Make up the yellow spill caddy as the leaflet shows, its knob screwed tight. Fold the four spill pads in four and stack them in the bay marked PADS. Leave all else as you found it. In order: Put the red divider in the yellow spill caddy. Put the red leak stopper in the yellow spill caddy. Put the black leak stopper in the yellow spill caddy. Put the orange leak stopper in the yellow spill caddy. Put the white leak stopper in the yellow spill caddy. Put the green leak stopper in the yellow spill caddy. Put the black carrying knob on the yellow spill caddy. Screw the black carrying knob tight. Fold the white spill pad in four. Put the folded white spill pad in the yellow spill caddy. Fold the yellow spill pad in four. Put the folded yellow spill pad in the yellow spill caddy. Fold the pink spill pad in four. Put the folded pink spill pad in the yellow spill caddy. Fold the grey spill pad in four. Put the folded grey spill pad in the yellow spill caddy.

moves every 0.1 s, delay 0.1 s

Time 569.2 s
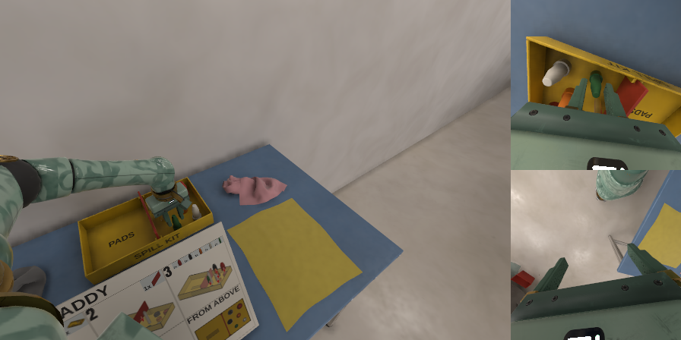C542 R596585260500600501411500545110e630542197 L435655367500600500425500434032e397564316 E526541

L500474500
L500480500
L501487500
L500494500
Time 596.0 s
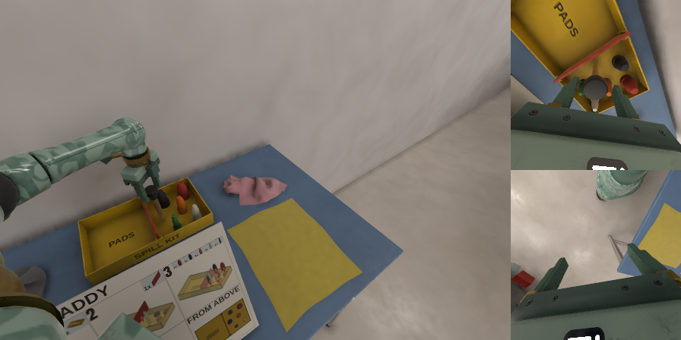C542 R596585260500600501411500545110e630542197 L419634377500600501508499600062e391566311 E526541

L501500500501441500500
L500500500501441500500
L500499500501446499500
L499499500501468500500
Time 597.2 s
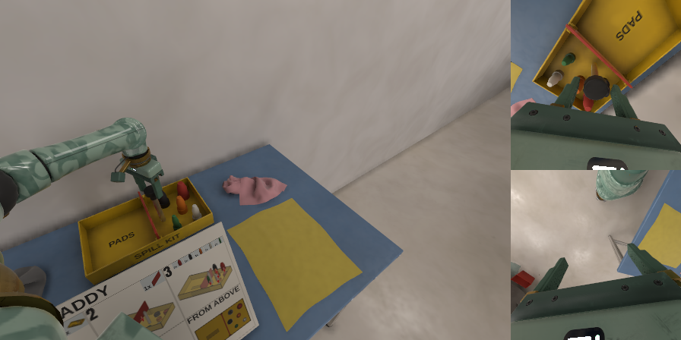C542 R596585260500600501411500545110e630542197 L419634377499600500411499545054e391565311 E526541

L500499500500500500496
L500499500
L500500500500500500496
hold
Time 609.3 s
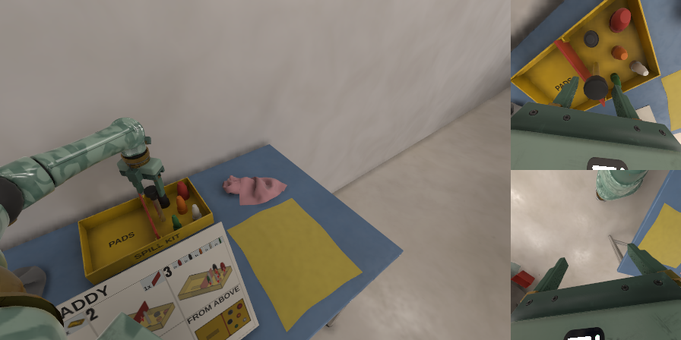C542 R596585260500600501411500545110e630542197 L419634377501600500600499491062e392568310 E526541

L500499500502441500500
L500500500501440500500
L500500500501441500500
L500500500501441500500
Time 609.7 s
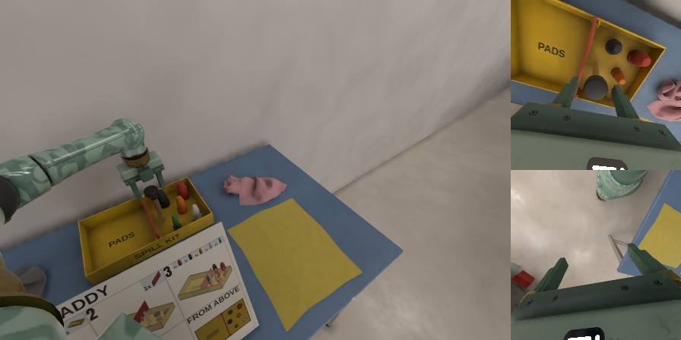C542 R596585260500600501411500545110e630542197 L419634377501600501568499573062e391567310 E526541

L499499500502441500500
L499499500502441500500
L500499500501441500500
L500500499501441500500
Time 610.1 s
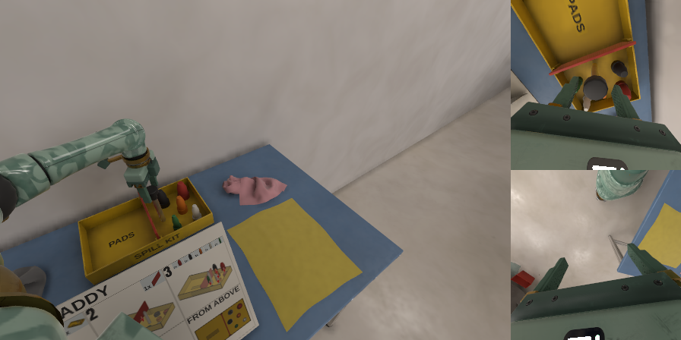C542 R596585260500600501411500545110e630542197 L419634377499600502486498599062e391566310 E526541

L500500499501440500500
L500499500502446500500
L500500499501468500500
L500500499
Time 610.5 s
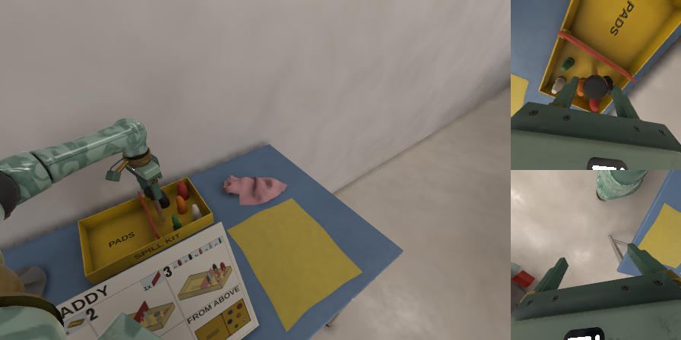C542 R596585260500600501411500545110e630542197 L419634377498600501415498553062e391565311 E526541

hold
hold
hold
L500499500500500500496
hold
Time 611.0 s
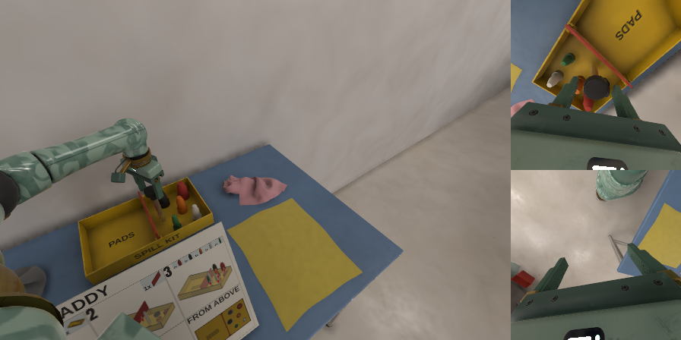C542 R596585260500600501411500545110e630542197 L419634377498600501411498546062e392565311 E526541

L500500500500500500496
hold
L500500499500500500496
hold
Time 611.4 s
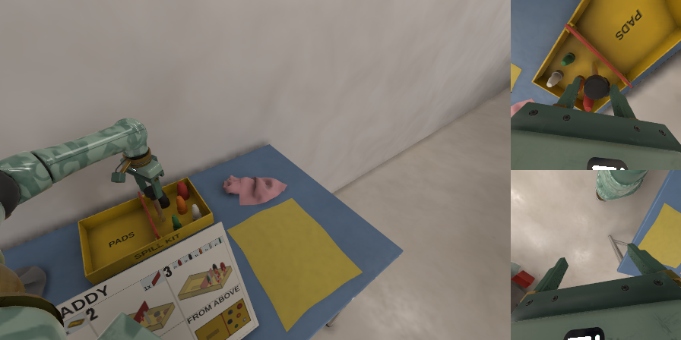C542 R596585260500600501411500545110e630542197 L419634377498600500411498546053e392565311 E526541

L499499500500500500496
hold
L500500500500500500496
hold
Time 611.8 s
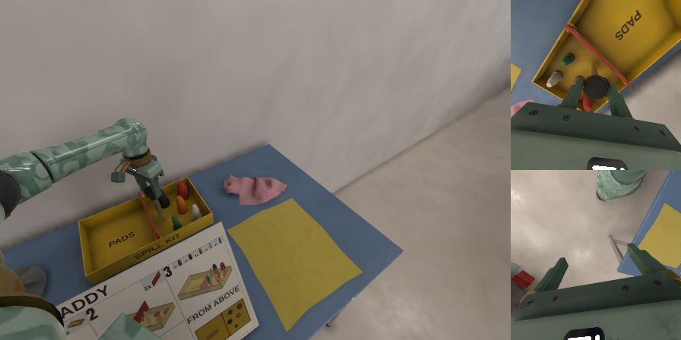C542 R596585260500600501411500545110e630542197 L419634377498600500411498546045e392565311 E526541

L499500500500500500496
hold
L499500500500500500496
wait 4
L500500499500504500500
L500500499500518500500
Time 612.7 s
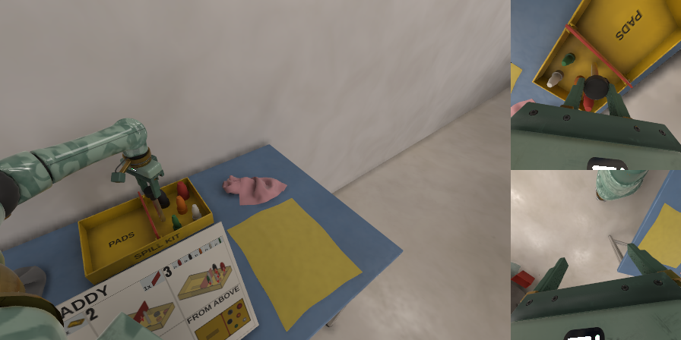C542 R596585260500600501411500545110e630542197 L419634377498600500411498546041e392565311 E526541

L500500499499532500500
L500500499499538500500
L500499500499539500500
L500499500499540500500
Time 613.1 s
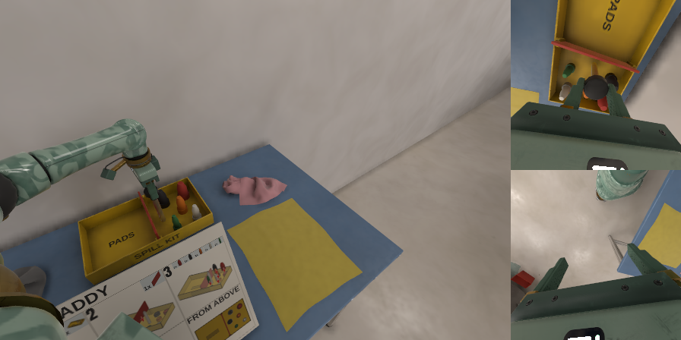C542 R596585260500600501411500545110e630542197 L419634377498600502436498577041e391566311 E526541

L500499500498540500500
L500499500498539500500
L500499500498539500500
L500499499499539500500
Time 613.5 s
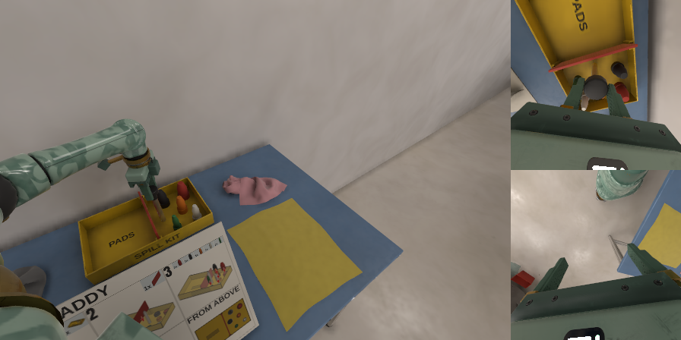C542 R596585260500600501411500545110e630542197 L419634377499600502491498600041e391566310 E526541

L500500499499539500500
L500500499498540500500
L500500499498540500500
L500500499498539500500
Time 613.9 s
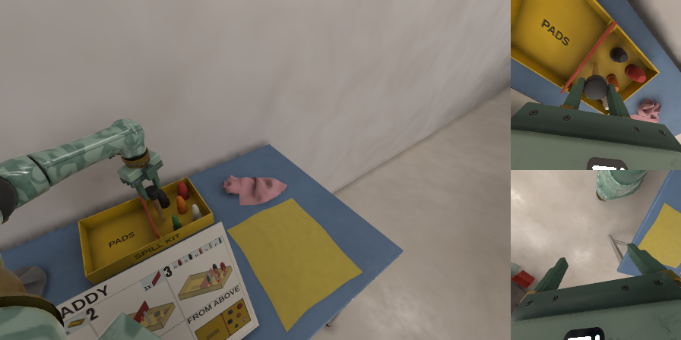C542 R596585260500600501411500545110e630542197 L419634377501600502549498587041e391567310 E526541

L499500499499539501500
L499500499499539501500
L499500499498539501505
L499500499498540501500
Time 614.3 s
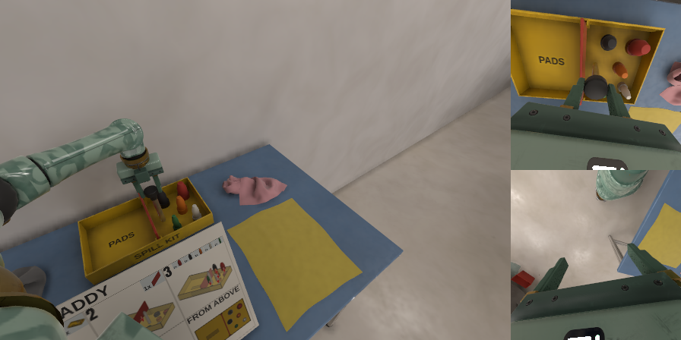C542 R596585260500600501411500545110e630542197 L419634377502600501592498539041e391567310 E526541

L499500500499540501500
L499500500499539501500
L499500499499539501500
L499500499499535501500
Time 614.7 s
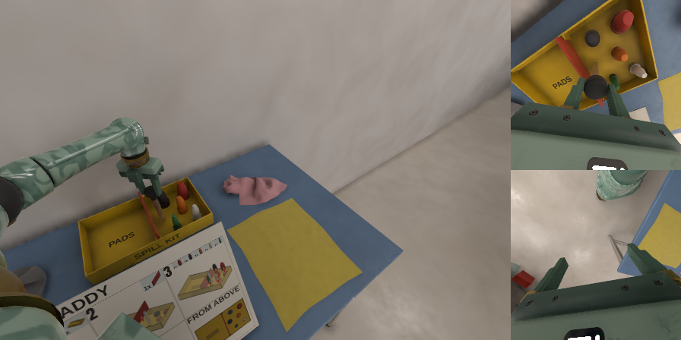C542 R596585260500600501411500545110e630542197 L419634377502600499598498479040e392568310 E526541

L499500499500521501500
L499500500500507501500
hold
hold
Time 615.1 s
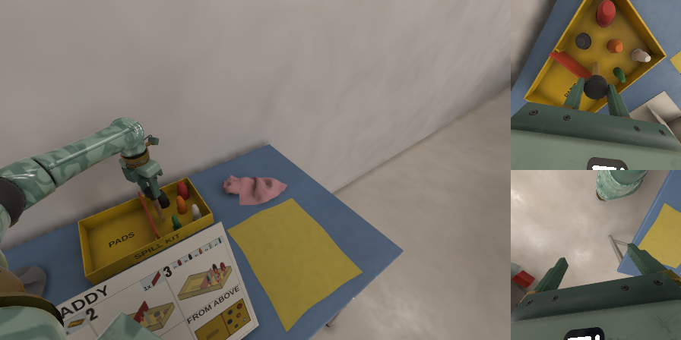C542 R596585260500600501411500545110e630542197 L419634377502600499589498455040e392569310 E526541

L500500500500500500521
hold
hold
hold
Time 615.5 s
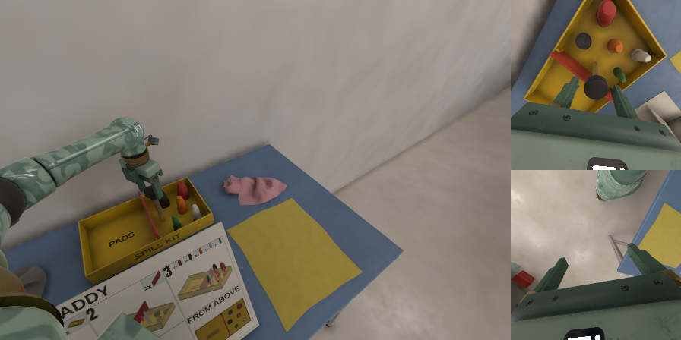C542 R596585260500600501411500545110e630542197 L419634377502600499589498455061e393569310 E526541

hold
L500499500500500501500
L499499500501500501500
L499500500501500501500
hold
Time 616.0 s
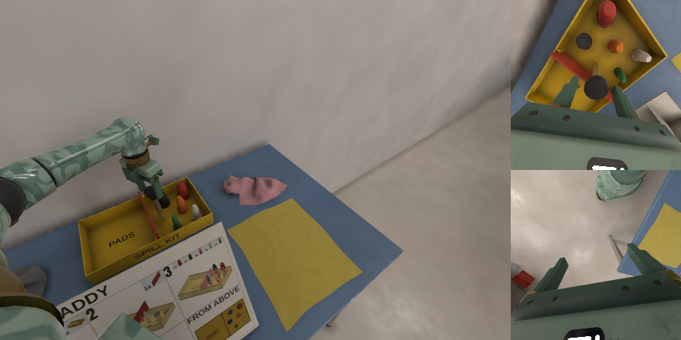C542 R596585260500600501411500545110e630542197 L419634377501600500589499454061e392569310 E526541

L500500500500500501500
hold
hold
L500499499500496500500
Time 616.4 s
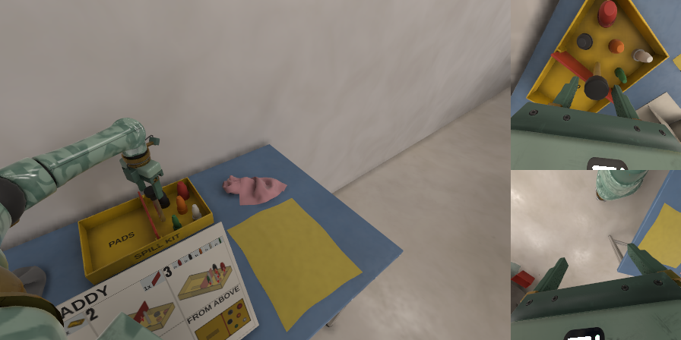C542 R596585260500600501411500545110e630542197 L419634377500600500589500454061e393569310 E526541

L500499499501475500500
L500499500502453500500
L501500500502443500500
L501500500501441500500
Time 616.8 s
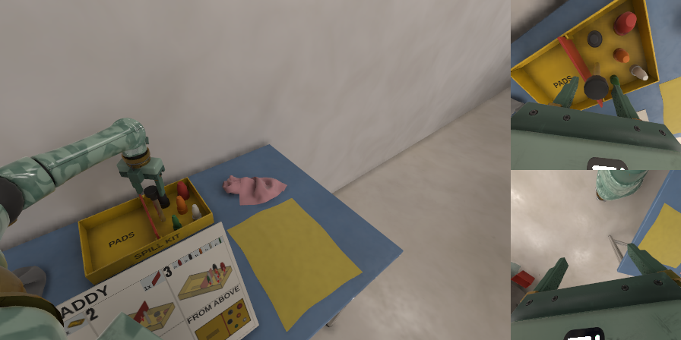C542 R596585260500600501411500545110e630542197 L419634377499600500600501500061e392568310 E526541

L500499500501440500500
L499499500502441500500
L499500499502441500500
L500500499501441500500
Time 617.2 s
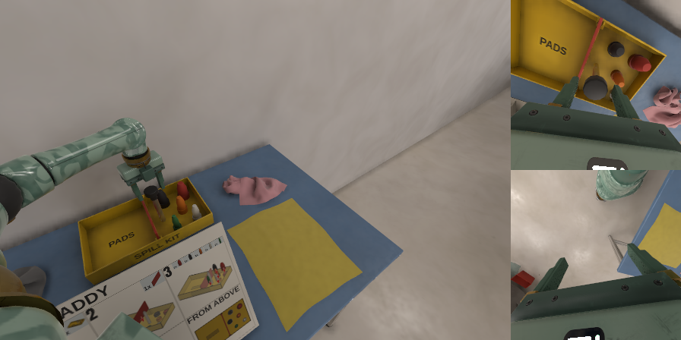C542 R596585260500600501411500545110e630542197 L419634377499600500562500579061e392567311 E526541

L501499500501441499500
L501499500502441499500
L500500500501441500500
L499500499501441500500
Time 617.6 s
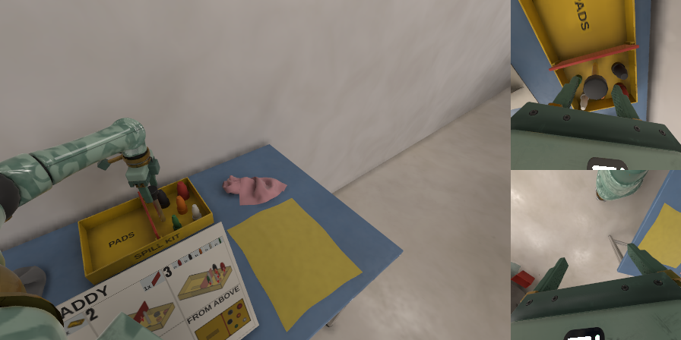C542 R596585260500600501411500545110e630542197 L419634377500600500477500597061e392566311 E526541

L500500499501441500500
L500499500501445500500
L500499500501465500500
hold
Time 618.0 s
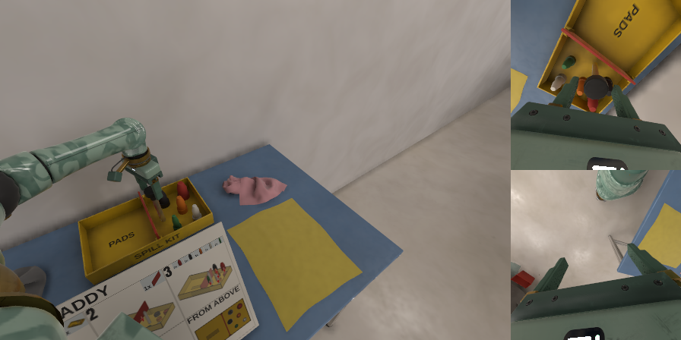C542 R596585260500600501411500545110e630542197 L419634377500600500413500549061e392566311 E526541

hold
hold
hold
L500500500500500500496
hold
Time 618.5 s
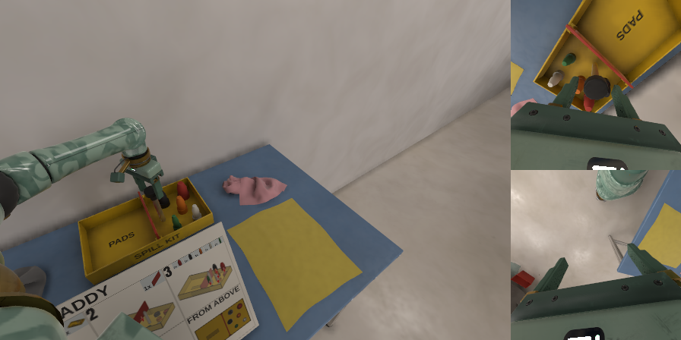C542 R596585260500600501411500545110e630542197 L419634377500600500411500546061e391565311 E526541

L500499500500500500496
hold
L500500499500500500496
L500500499
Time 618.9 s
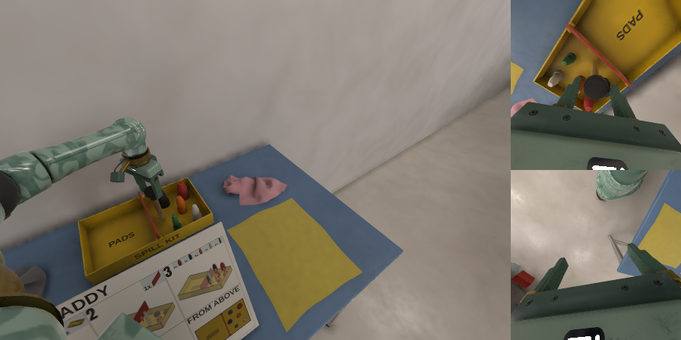C542 R596585260500600501411500545110e630542197 L419634377500600500411500546049e392565311 E526541

L500500500500500500496
L500499500
L500499500500500500496
hold
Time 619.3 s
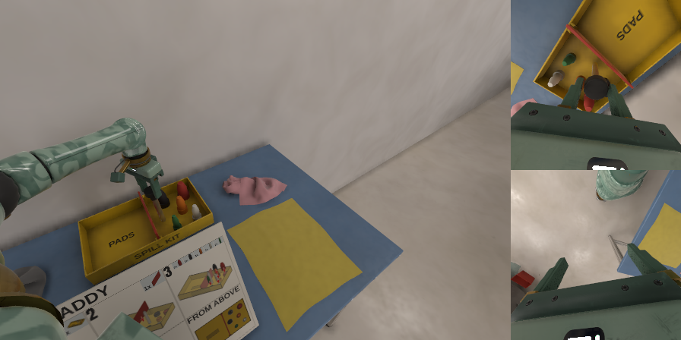C542 R596585260500600501411500545110e630542197 L419634377500600500411500546045e392565311 E526541

L500500499500500500496
hold
L500500500500500500496
hold
hold
L500500499500500500505
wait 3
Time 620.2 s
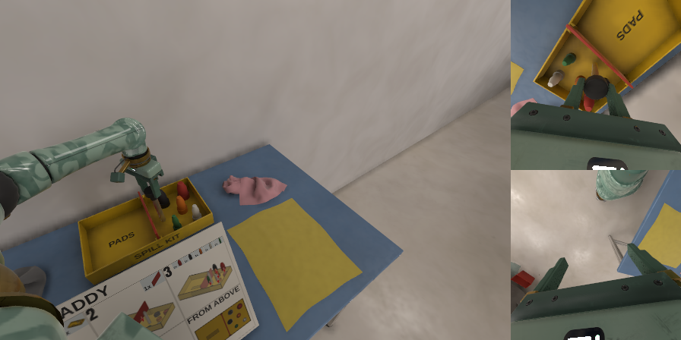C542 R596585260500600501411500545110e630542197 L419634377500600500411500545040e392565311 E526541

L500500500500509500500
L500500500499525500500
L500500499499536500500
L500500499499539500500
